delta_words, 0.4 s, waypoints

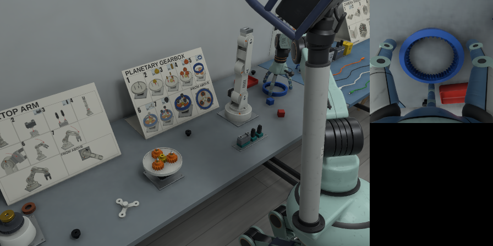R 471 784 1434, 0 100 0, -100 0 2, 142, tips 0 -82 146, 71 41 147, -71 41 146. Base. Camera 1586, -1 58 82, 100 1 0

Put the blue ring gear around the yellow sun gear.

R down 2 close 12t500508500i491495500m508495500 B500500500
